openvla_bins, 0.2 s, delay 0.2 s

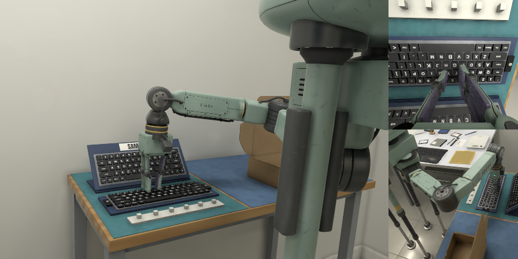R -121 156 943, -10 98 15, -85 0 -52, 24. Camera 352, 5 -98 -17

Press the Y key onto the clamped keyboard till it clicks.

128 131 129 128 128 128 51
